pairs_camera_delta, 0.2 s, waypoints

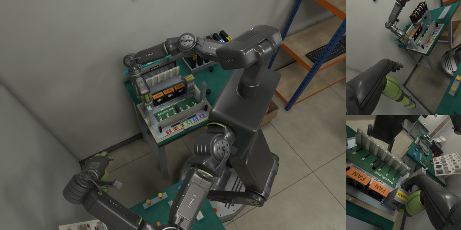R -143 -96 1311, 3 53 85, 45 75 -48, 36, tips 14 19 124, 24 70 126, 6 70 125, -10 43 56, -22 42 51. L -239 217 890, 4 52 85, 0 85 -52, 96, tips 15 12 123, 21 -106 124, 4 -106 125, -13 -107 122, -28 -104 102. Base. Camera 1136, -2 -53 -85

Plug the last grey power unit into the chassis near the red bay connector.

R: position x=+0 y=-1 z=-1 rotation rx=+0.1 ry=+0.0 rz=+0.0 grip=+7 thumb thumb_x=+0 thumb_y=-4 thumb_z=-1 index index_x=-1 index_y=+5 index_z=-1 middle middle_x=+0 middle_y=+5 middle_z=-1 ring ring_x=+0 ring_y=+0 ring_z=+0 little little_x=+0 little_y=+0 little_z=+0 | L: position x=+0 y=+0 z=+0 | base forward=+0 left=+0 turn_left=+0.0
